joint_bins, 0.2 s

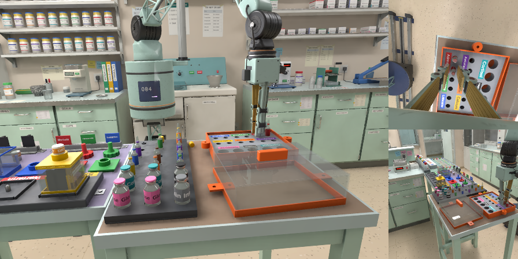R joints -30 58 91 -1 31 -58, 767 431 57, 0 0 -100, 100 -1 0, 27. Torso joints 264. Base. Camera 1572 137 306, -96 8 -29, 9 100 -3

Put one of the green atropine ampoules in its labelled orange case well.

128 126 129 128 130 128 39 128 128 128 128
